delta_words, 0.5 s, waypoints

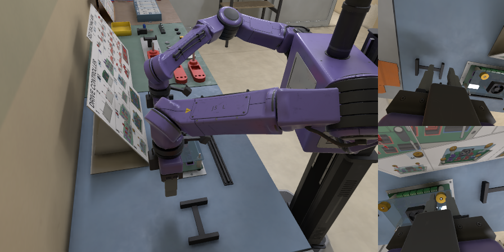R -80 617 756, 0 100 0, -22 0 97, 25. L -34 565 447, 0 100 0, -22 0 98, 36. Base. Camera 696, 2 64 77, 100 -3 0

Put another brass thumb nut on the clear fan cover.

R down 1 tipaway 0 open 11 L right 0
